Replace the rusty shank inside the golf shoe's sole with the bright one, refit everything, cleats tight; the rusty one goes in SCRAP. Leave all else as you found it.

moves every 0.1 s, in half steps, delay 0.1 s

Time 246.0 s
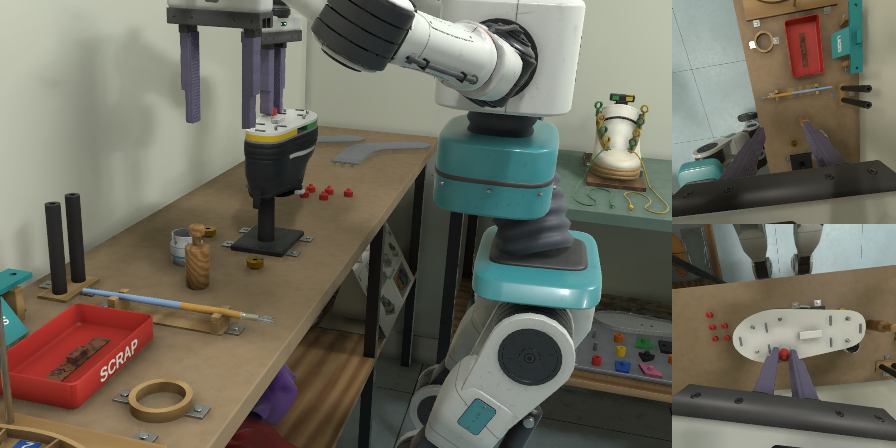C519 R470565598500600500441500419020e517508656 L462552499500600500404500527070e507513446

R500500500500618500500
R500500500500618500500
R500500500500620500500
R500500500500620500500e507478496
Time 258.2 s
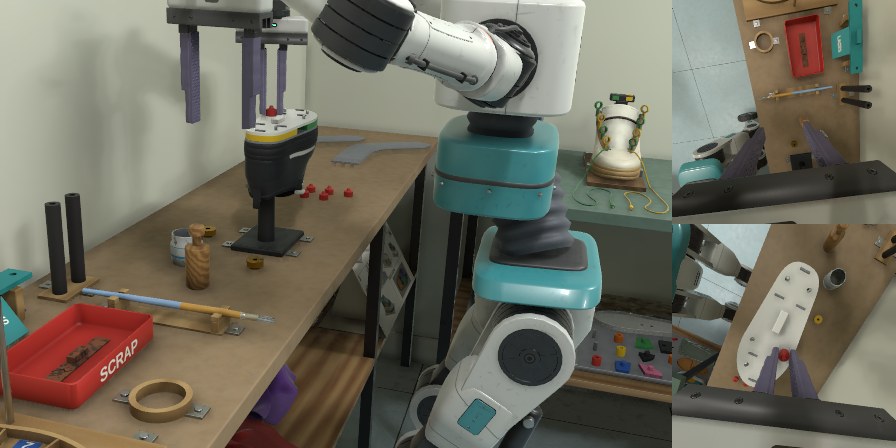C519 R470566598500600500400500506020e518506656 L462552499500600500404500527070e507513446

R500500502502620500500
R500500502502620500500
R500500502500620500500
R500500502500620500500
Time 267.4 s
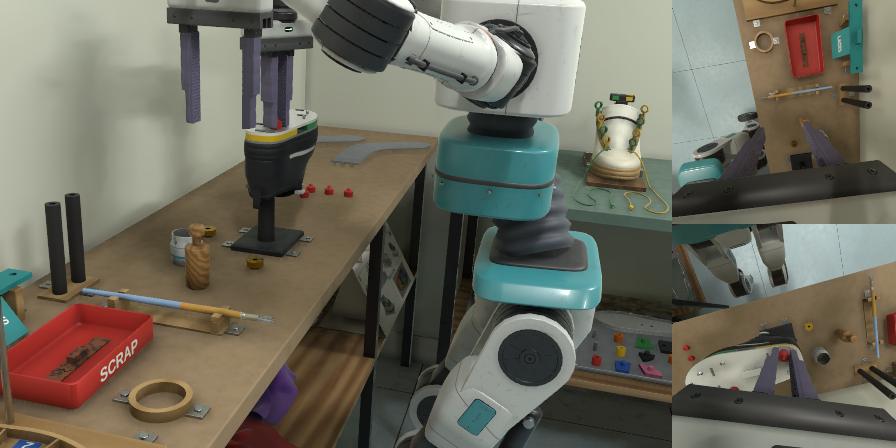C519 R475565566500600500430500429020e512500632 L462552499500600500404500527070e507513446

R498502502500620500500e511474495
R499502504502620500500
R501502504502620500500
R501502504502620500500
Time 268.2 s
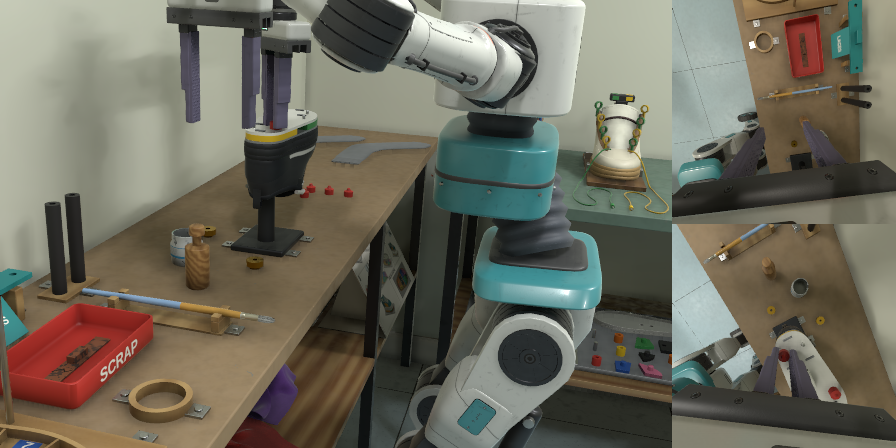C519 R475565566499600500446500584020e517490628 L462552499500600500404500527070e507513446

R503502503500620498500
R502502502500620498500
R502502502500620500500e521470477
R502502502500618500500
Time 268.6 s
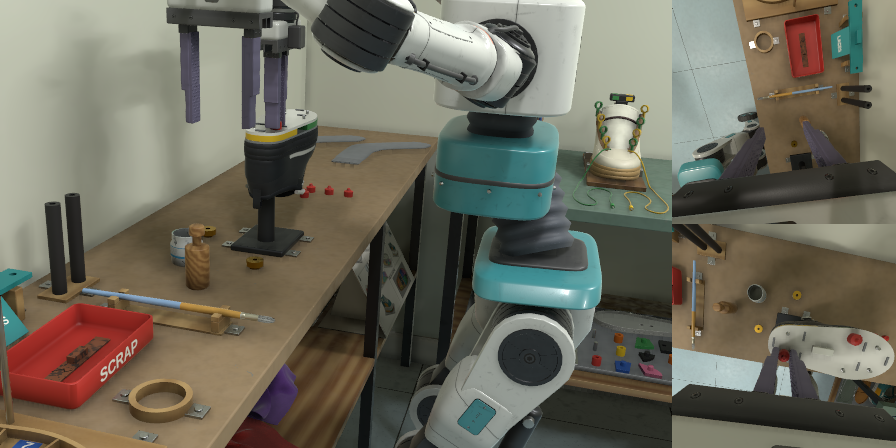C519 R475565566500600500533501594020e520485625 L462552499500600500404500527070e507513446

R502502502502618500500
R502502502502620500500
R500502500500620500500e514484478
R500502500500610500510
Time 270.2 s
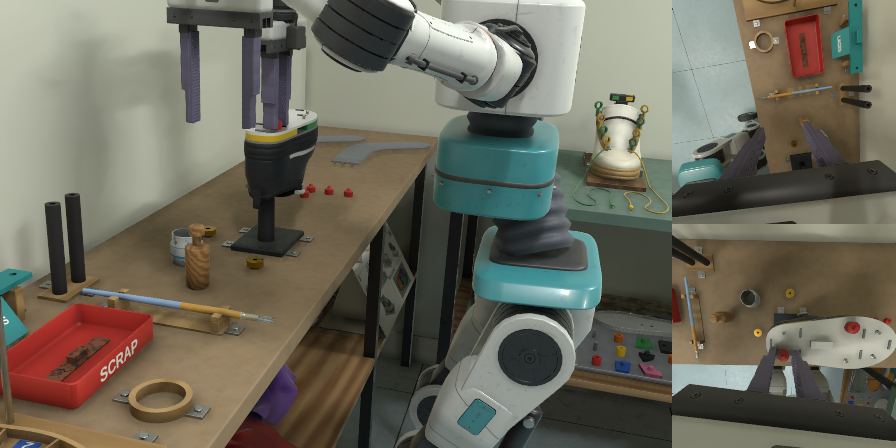C519 R475565567500600500528500596030e520485625 L462552499500600500404500527070e507513446

R500500500500380500500
R500500500500380500500
R500502498500382500500e490522509
R500502498500382500500
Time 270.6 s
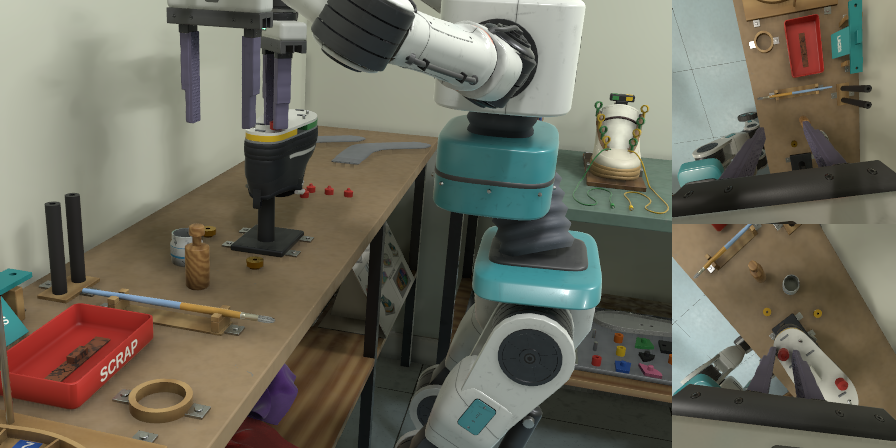C519 R475565567500600500442500582030e516491629 L462552499500600500404500527070e507513446

R500500500500380500500
R500500502500380500500
R500500500500382500500
R500500498500382500500e492516502
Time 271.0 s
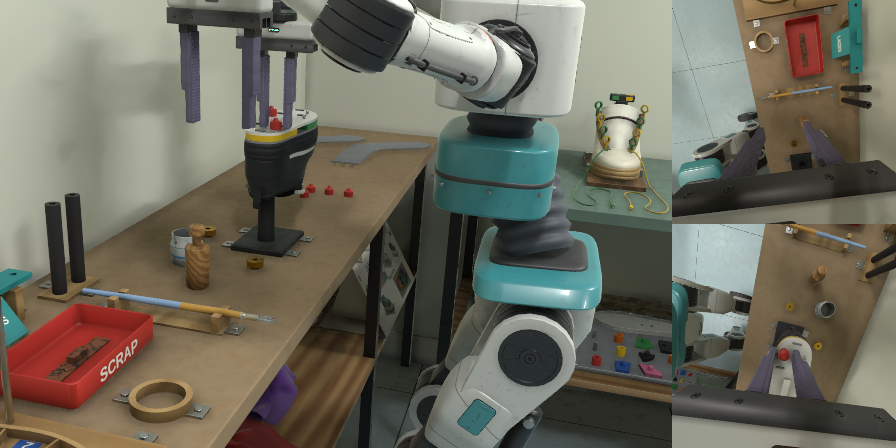C519 R475565567499600500400499506030e514496631 L462552499500600500404500527070e507513446

R500500500502380500500
R500500500500380500500
R500500500500380498500
R500500500500382500500
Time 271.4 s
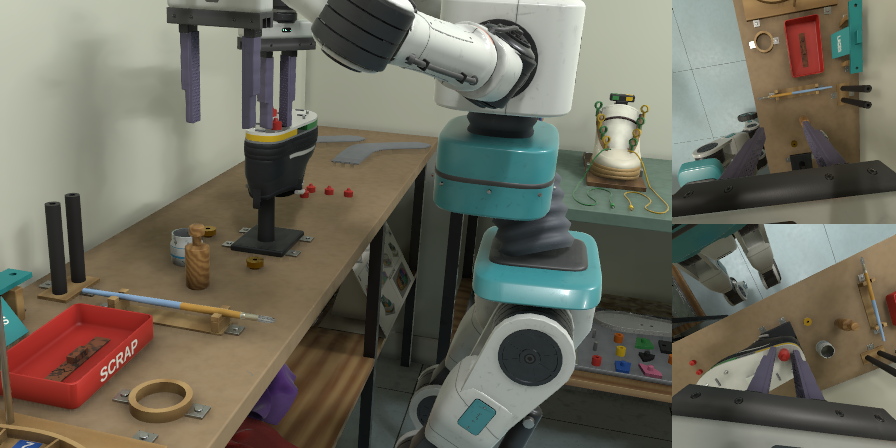C519 R475565567500600500433499425030e512501632 L462552499500600500404500527070e507513446

R500500498500382500500
R500500500500388500471
R500500500502430500500
R500500500502476500500
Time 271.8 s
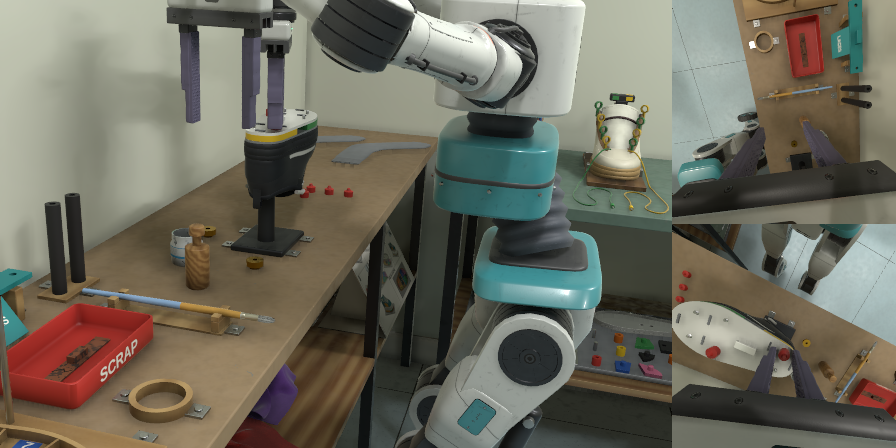C519 R475565567500600500510500400028e511505632 L462552499500600500404500527070e507513446

R500500500
R500500500500508500500
R500500500500550500500e504486501
R500500500500596500500
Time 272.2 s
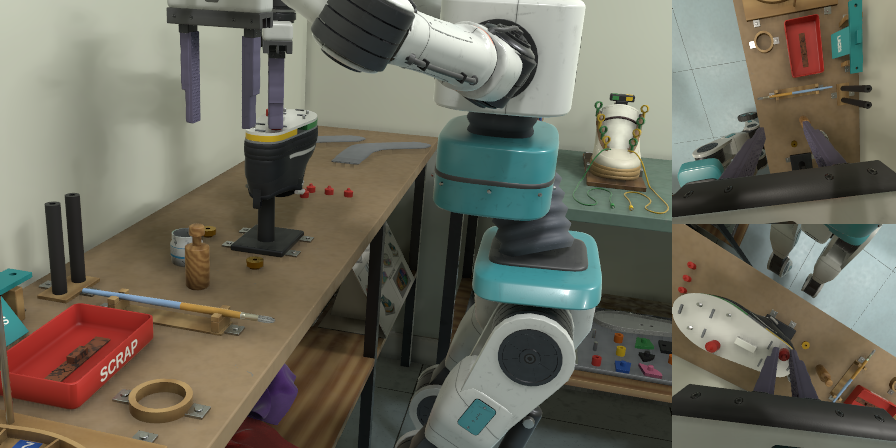C519 R475565566500600500507500400020e510506632 L462552499500600500404500527070e507513446

R500500500500616500500
R500500500500618500500
R500500500502618500500
R500500500502620500500
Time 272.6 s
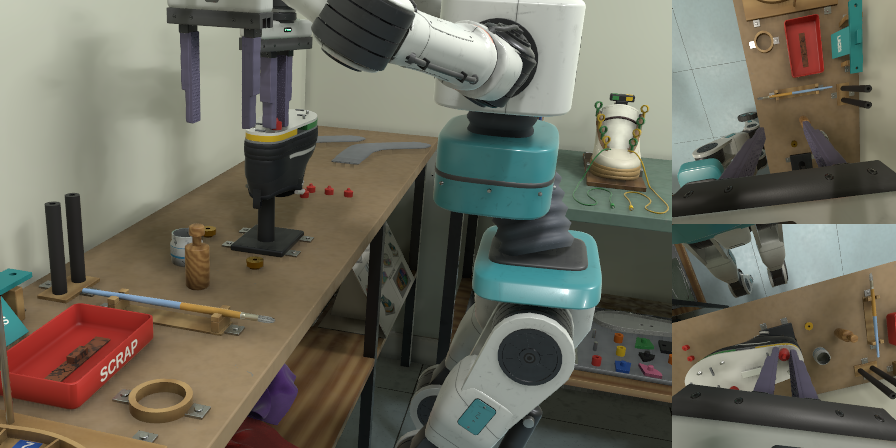C519 R475565567500600499430500429020e512502632 L462552499500600500404500527070e507512446

R500500500500620500500e511474493
R500500500500620500500
R500500500500620500500
R500500500500618500500
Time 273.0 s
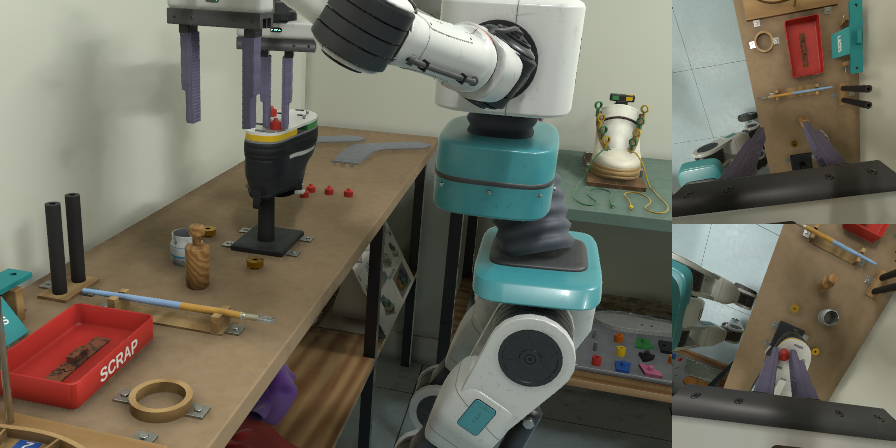C519 R475565567500600500401500511020e514497631 L462552499500600500404500527070e507513446

R498500500502618500500
R498500500500620500500
R498500500500620500500e514470489
R498500500500620500500
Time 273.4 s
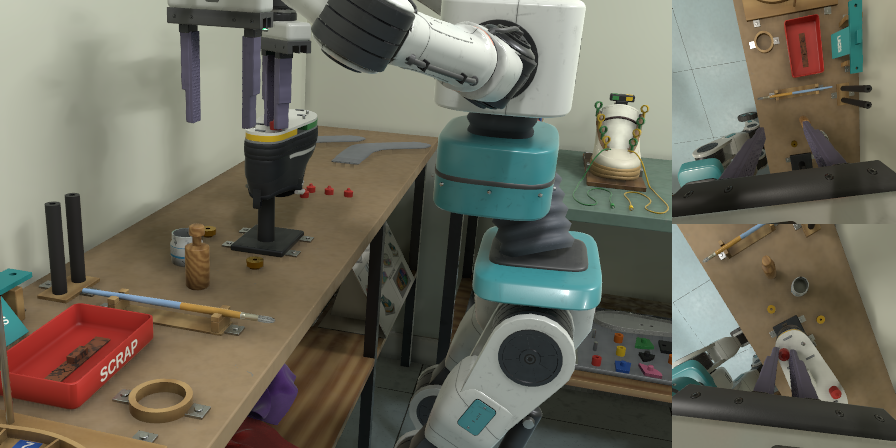C519 R475565566500600500447500585020e516493629 L462552499500600500404500527070e507513446

R498500500500620500500
R498500500502620502500
R498500500502620502500
R498500500502618500500
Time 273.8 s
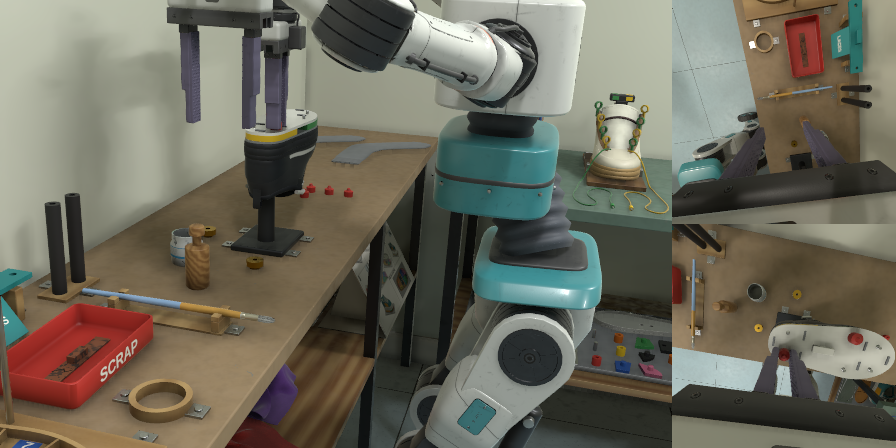C519 R475565566500600500533500594020e519487626 L462552499500600500404500527070e507513446

R498500502502618500500e520470473
R497500503502620500500
R498500502502620502500
R498500502502610500500
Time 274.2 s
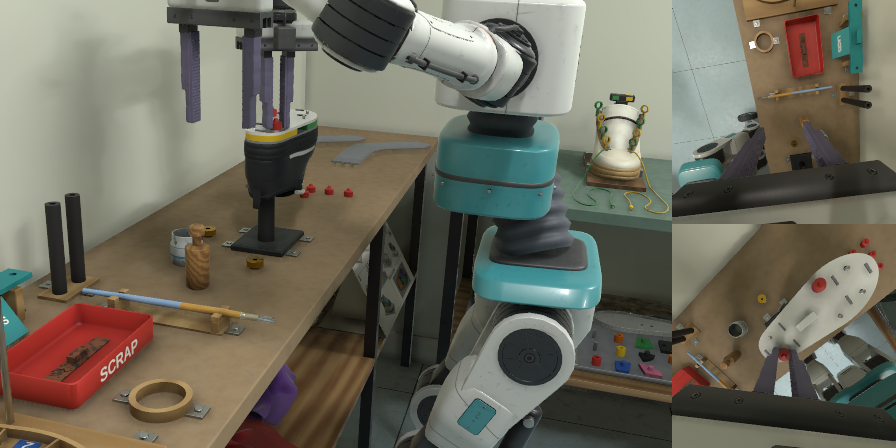C519 R475565566500600499594500533020e523481622 L462552499500600500404500527070e507512446

R498500502502570500500
hold
hold
hold
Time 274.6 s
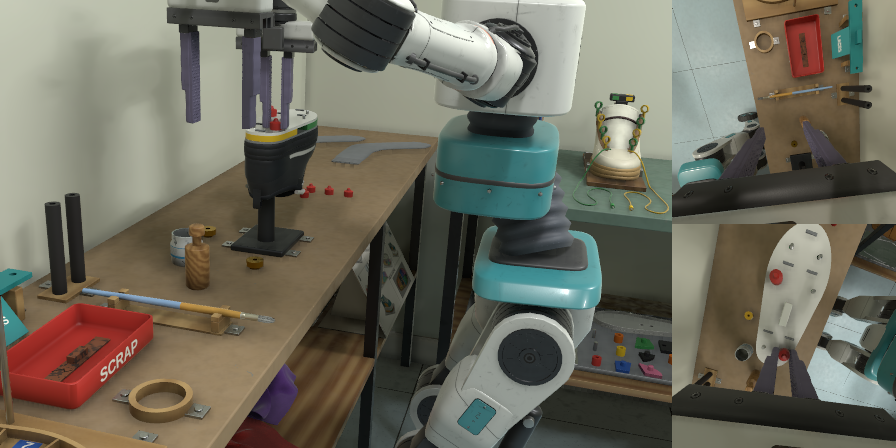C519 R475565566500600500600500491020e526478618 L462552499500600500404500527070e507512446

R498500502500500500510
hold
hold
hold
hold
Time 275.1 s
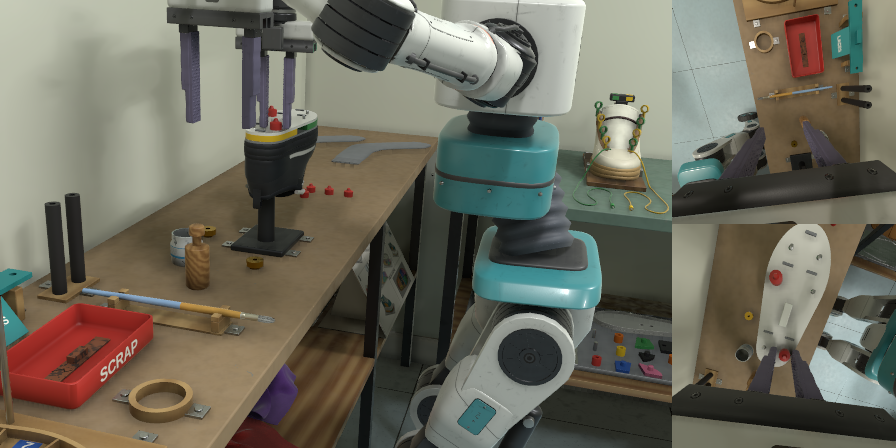C519 R475565566500600500600500490030e526478618 L462552499500600500404500527070e507512446

hold
R500500500500472500500
R500500500500424500500
R500500500500392500500
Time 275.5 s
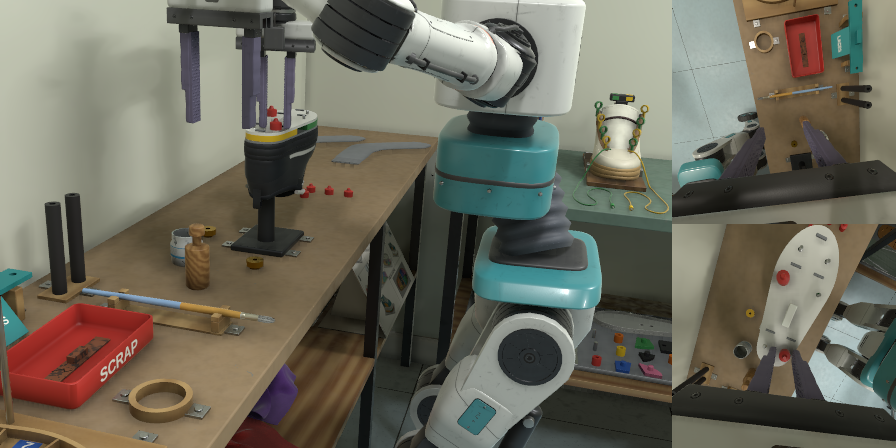C519 R475565566500600500600500507030e525478619 L462552499500600500404500527070e507512446

R500500500500382500500
R500500500500380500500
R502500500500380500500
R500500500500382500500e487522515
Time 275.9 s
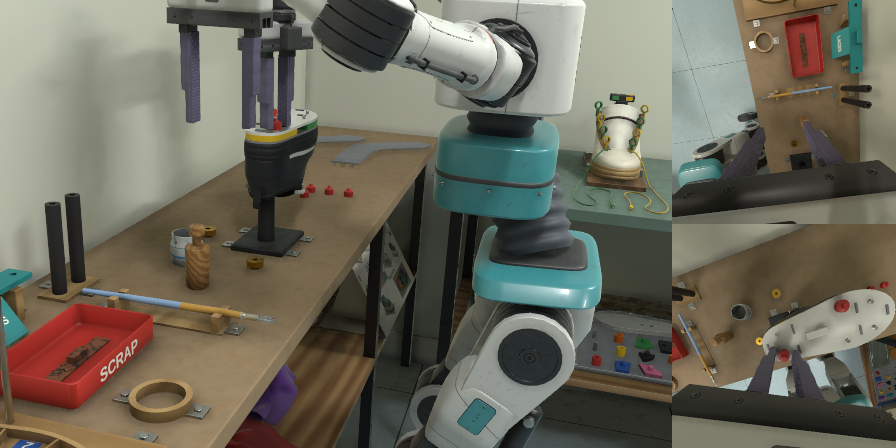C519 R475565566500600500558500582030e521484624 L462552499500600500404500527070e507512446

R500502500500382500500
R500500498500380500500
R500500500500380500500
R500500500500382500500
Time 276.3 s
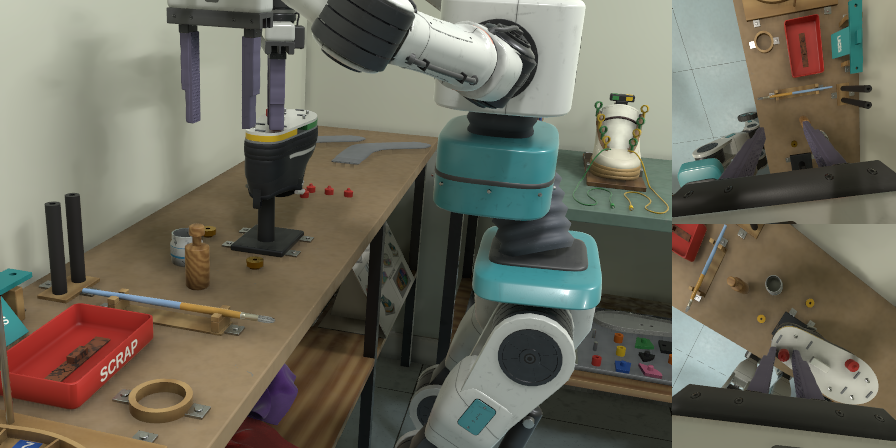C519 R475565566500600500472500596030e517489627 L462552499500600500404500527070e507513446

R502500500500382500500
R500500500500380500500e490520509
R500500500500380498500
R500500500500382498500
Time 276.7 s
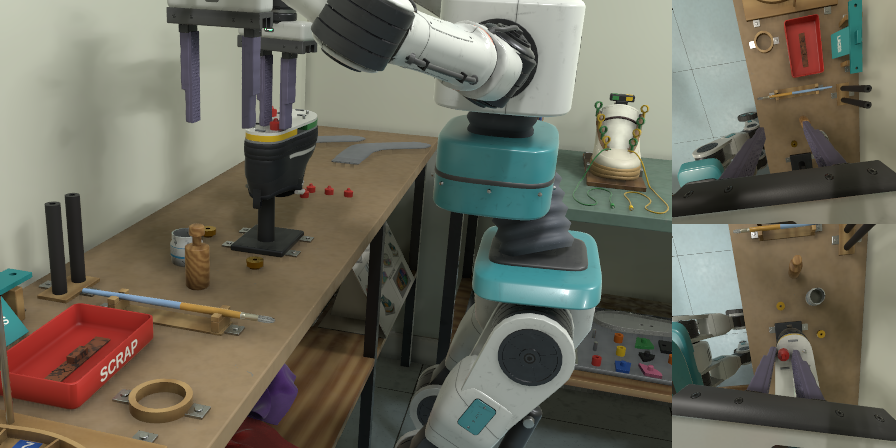C519 R475565567500600500408499538030e515495630 L462552499500600500404500527070e507513446

R500502500500382500500
R500502500500380500500
R500500500500380500500e495516503
R500500500500380500500
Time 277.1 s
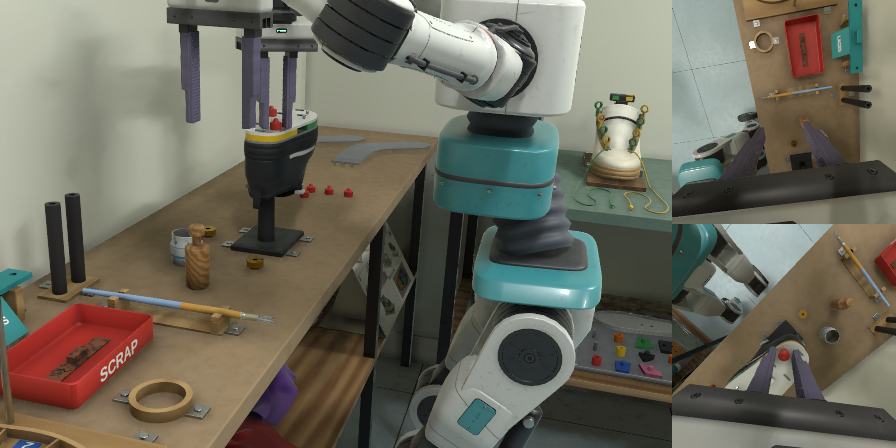C519 R475565567500600500412500452030e512500631 L462552499500600500404500527070e507512446

R502500500500380500500
R502500500500382500500
R500500498500382500500
R500500500502408500471
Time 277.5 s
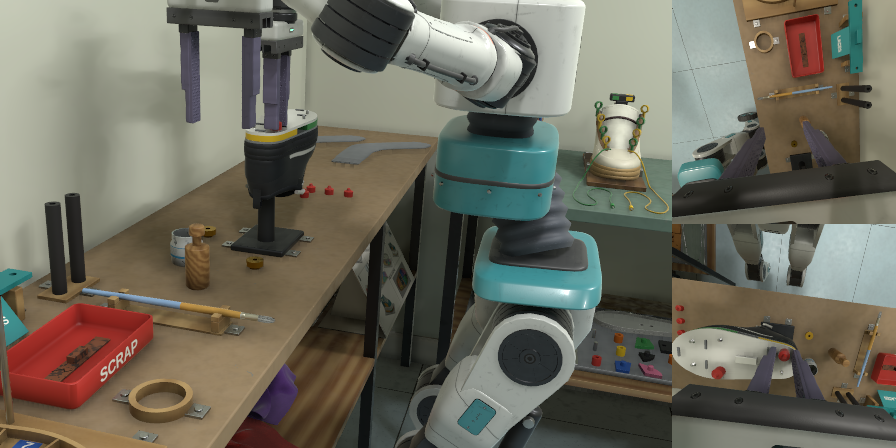C519 R475565567500600500483500401030e511504632 L462552499500600500404500527070e507513446

R500500500502454500500
R500500500500488500500
hold
hold
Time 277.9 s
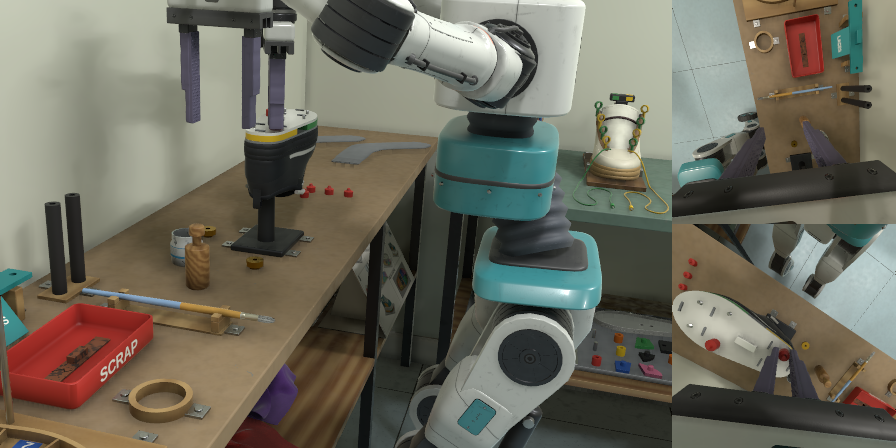C519 R475565566500600500514500401020e510506632 L462552499500600500404500527070e507513446

hold
R500500500500528500500
R500500500500574500500e506484499
R500500500500608500500
R500500500500618500500
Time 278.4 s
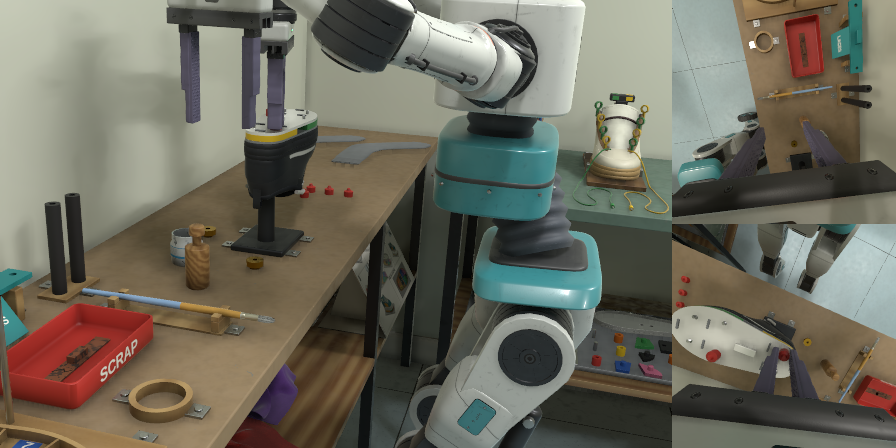C519 R475565566500600500488500401020e511504632 L462552499500600500404500527070e507513446

R500500500500618500500
R500500500500620500500
R500500500500620500500
R500500500500620500500e509474494
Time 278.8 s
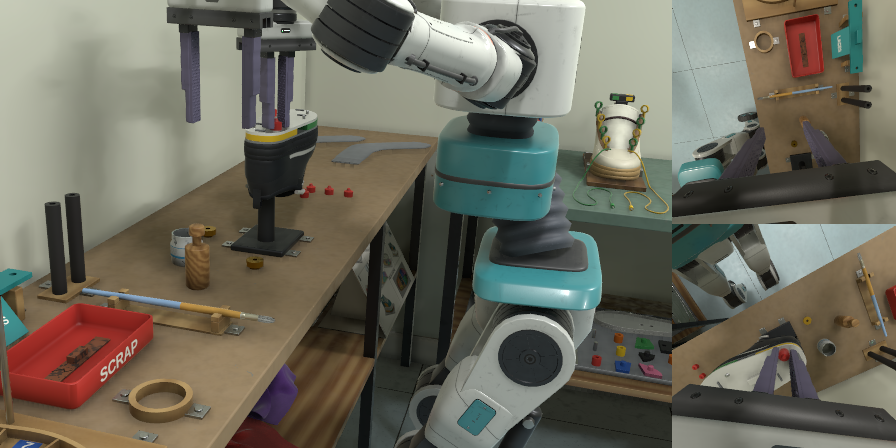C519 R475565567500600500415500447020e512501632 L462552499500600500404500527070e507513446

R500500500500620500500
R500500500500618500500
R498500500500618500500
R498500500500620500500
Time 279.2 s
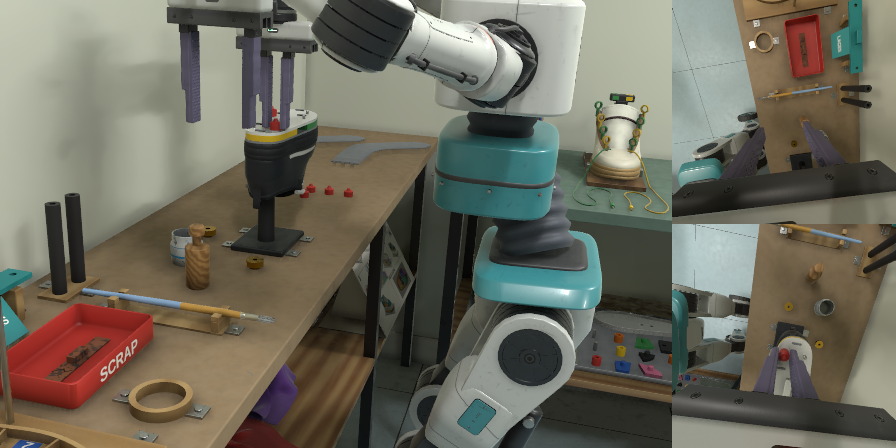C519 R475565566500600500406500533020e514496631 L462552499500600500404500527070e507513446

R498500500500620500500e514472489
R498500500500620500500
R498500500500620500500
R498500500500620500500
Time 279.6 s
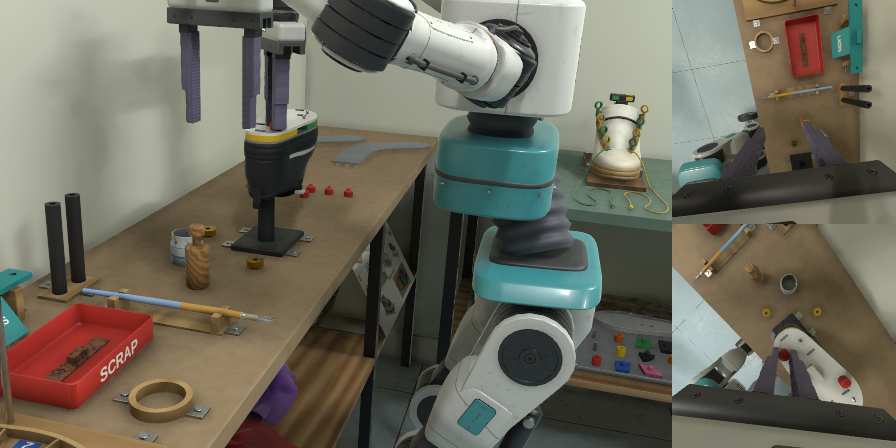C519 R475565566500600500467500594020e517490628 L462552499500600500404500527070e507513446

R498500500500618500500
R498500500500618500500
R498500500500620500500e521470477
R498500500502620500500
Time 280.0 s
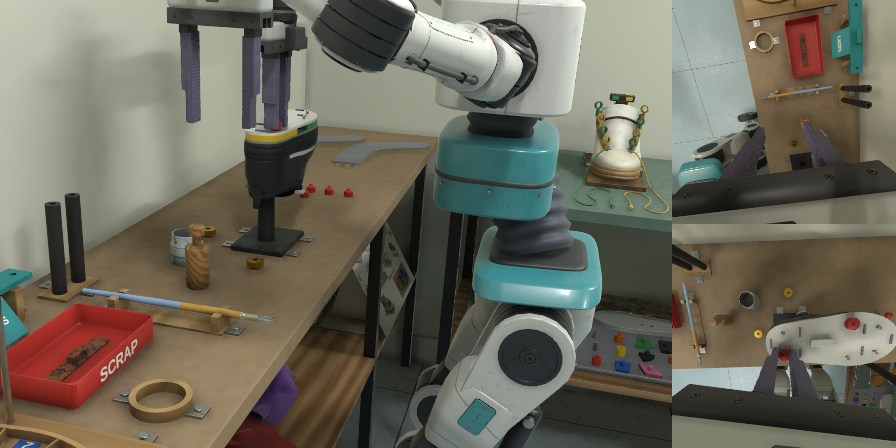C519 R475565566500600500553500585020e520485625 L462552499500600500404500527070e507513446

R498500502502620500500
R498500502502620500500
R498500502502592500510
R498500502502544500509
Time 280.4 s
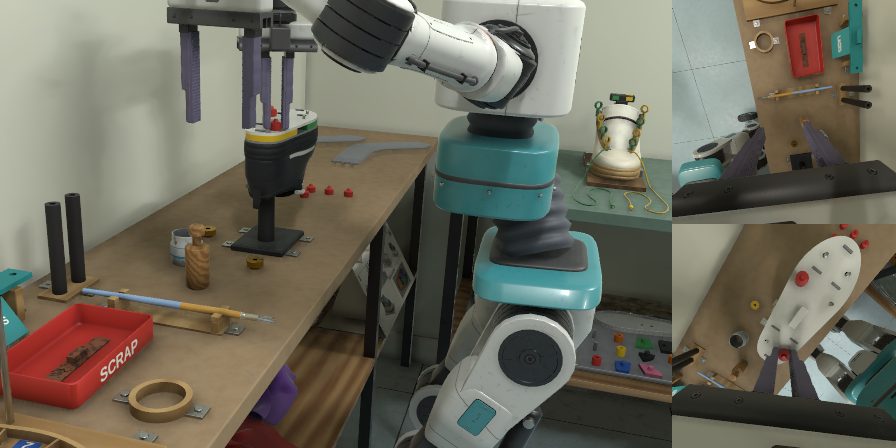C519 R475566566500600499599500511020e524479620 L462552499500600500404500527070e507513446

hold
hold
R502500500500472500500
R502500500500424500500
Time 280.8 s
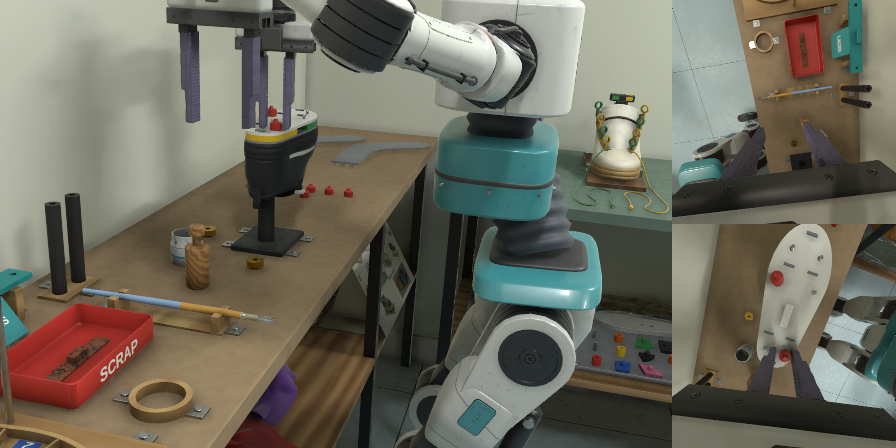C519 R475566567500600500600500491029e525478618 L462552499500600500404500527070e507513446

R500500500500392500500
R500502500500382500500
R500500500500382500500
R500500500500382500500e483522516
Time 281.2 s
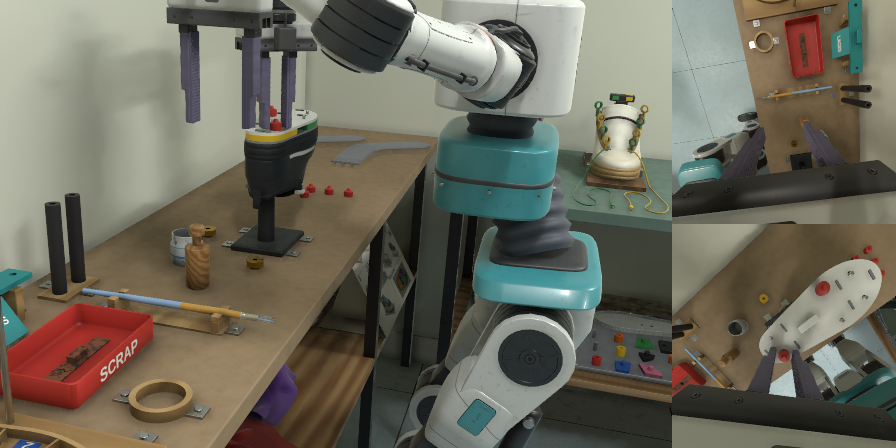C519 R475566567500600500582500558029e522483623 L462552499500600500404500527070e507513446

R500500500500380500500
R500500498500380500500
R500500500500382500500
R500500500500382500500
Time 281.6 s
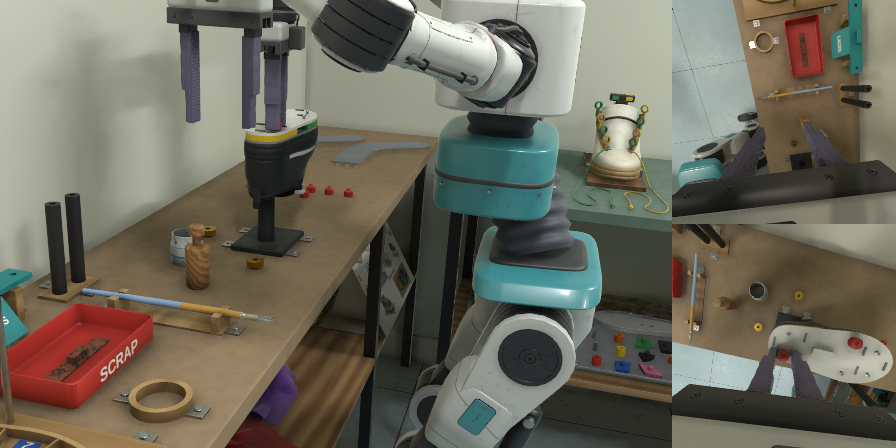C519 R475565566500600500506500600029e518488627 L462552499500600500404500527070e507513446

R502502500500380500500
R502502500500380500500
R500500500500380500500e492520508
R500500500500382498500
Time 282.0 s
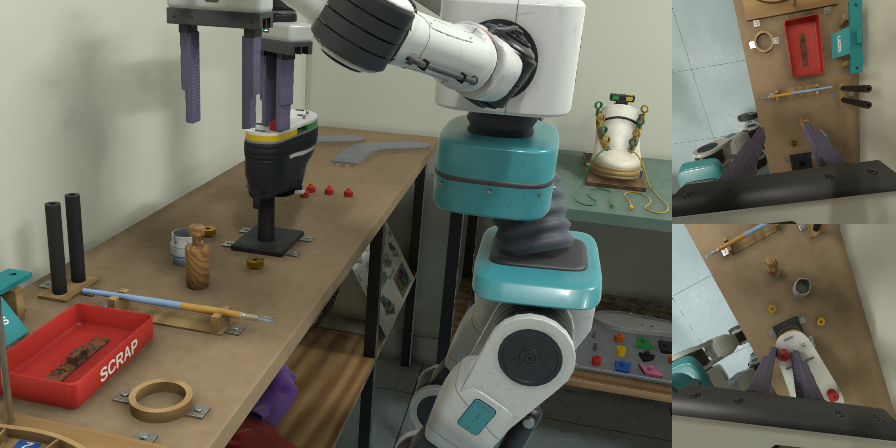C519 R475566567500600500426500567029e515494630 L462552499500600500404500527070e507513446

R500500500500382498500
R498500500500380500500
R500500500500380500500
R502500500500380500500e492516502
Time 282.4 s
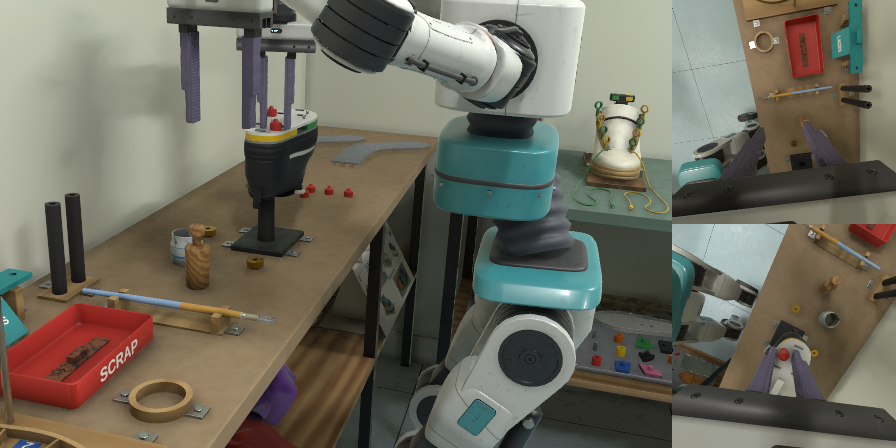C519 R475565567500600500401500483029e513499631 L462552499500600500404500527070e507513446

R500500500500382500500
R500500500500382500500
R500500500500380500500
R500500498500380500500
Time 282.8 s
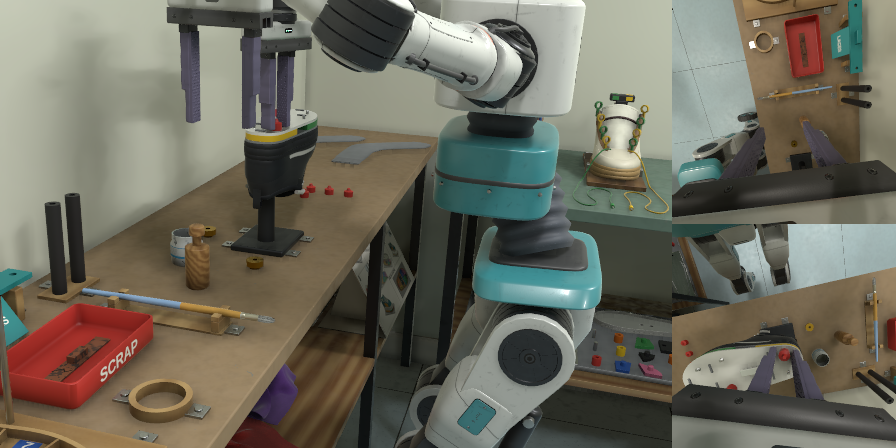C519 R475565567500600500451500413029e511503632 L462552499500600500404500527070e507513446

R500500500500408500500
R500502500500456500500
R500500500502488500500
hold
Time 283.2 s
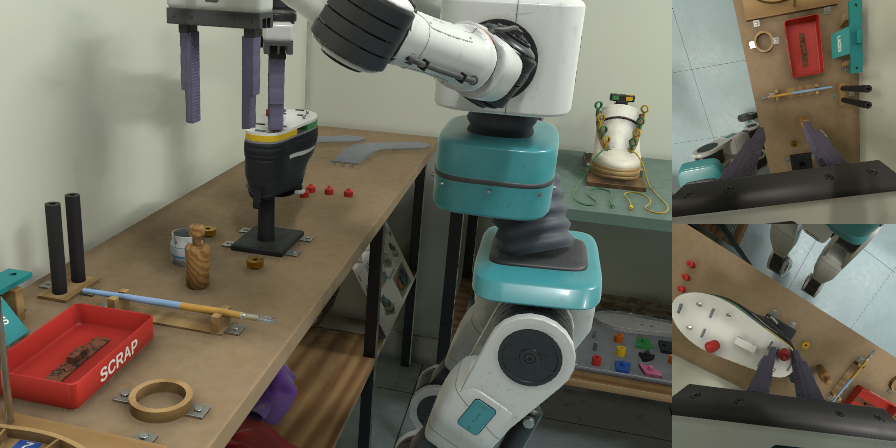C519 R475566567500600500513500401029e510507633 L462552499500600500404500527070e507513446

hold
R500500500500502500471
hold
hold
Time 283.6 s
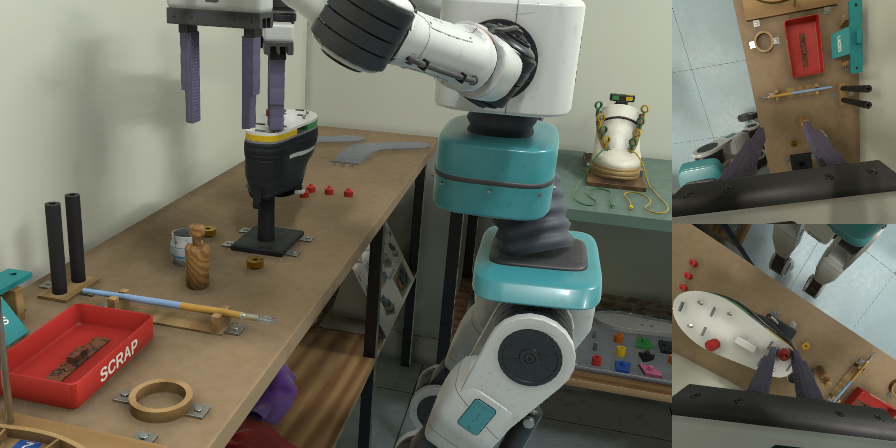C519 R475565567500600500514500401029e510506632 L462552499500600500404500527070e507513446

hold
hold
hold
R500500500500526500500e505490503
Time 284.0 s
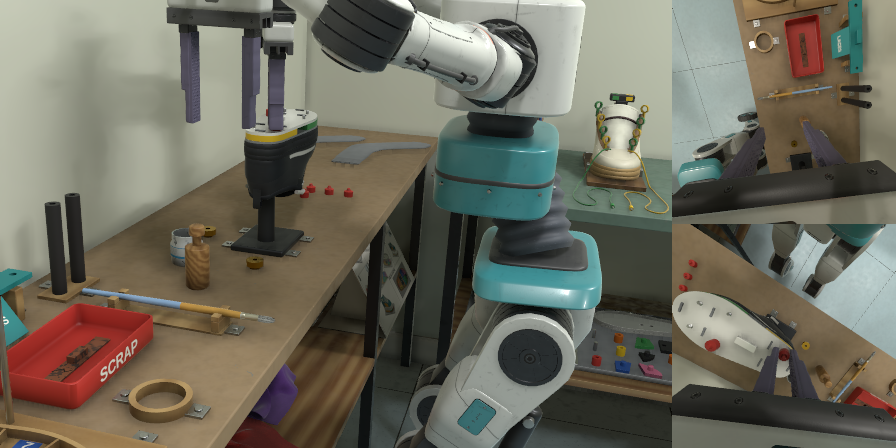C519 R475565566500600500514500401020e510506632 L462552499500600500404500527070e507513446

R500500500500574500500
R500500500500608500500
R500500500500618500500
R500500500500618500500
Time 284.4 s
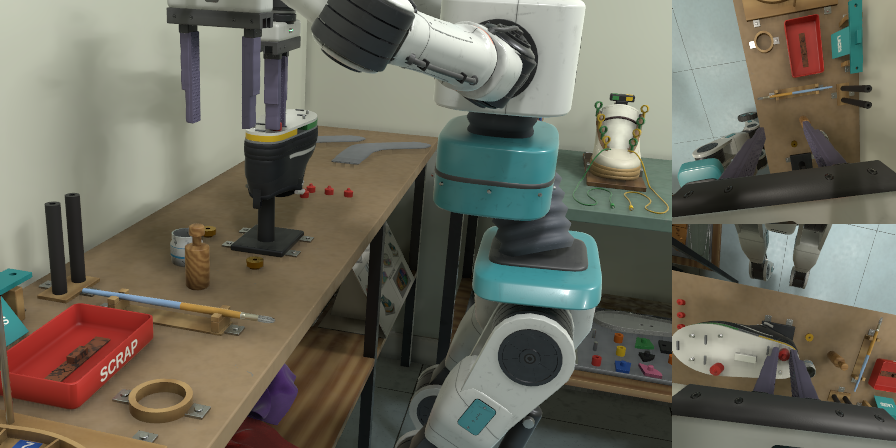C519 R475566567500600500467500406020e511504632 L462552499500600500404500527070e507513446

R500500500500620502500
R500500500500620502500e510476498
R500500500500618500500
R500500500500618500500
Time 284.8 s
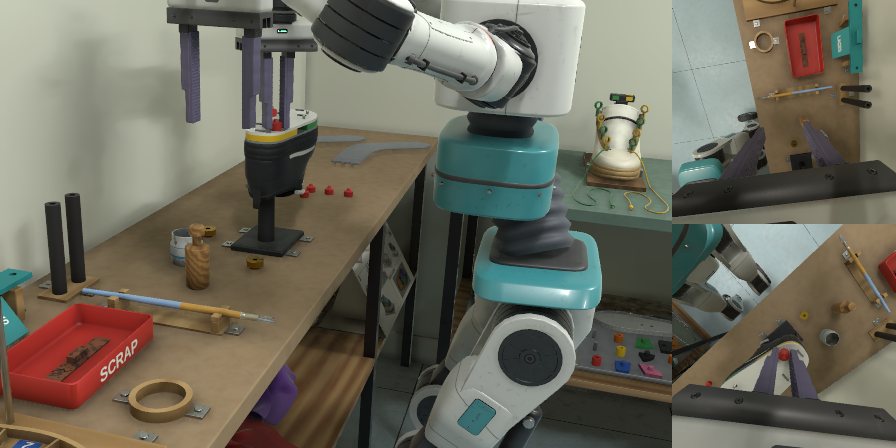C519 R475566567500600500406500467020e512500631 L462552499500600500404500527070e507513446

R500500500500620500500
R500500500500620500500e513470493
R498500500500620500500
R498500500500620500500
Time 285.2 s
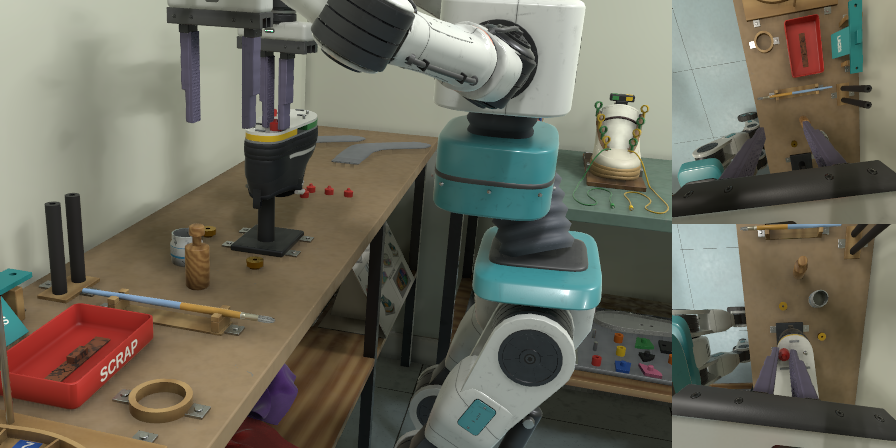C519 R475566567500600500415500553020e515495630 L462552499500600500404500527070e507513446

R498500500502620500500
R498500500502620500500
R498500500502620502500
R498500500502618502500
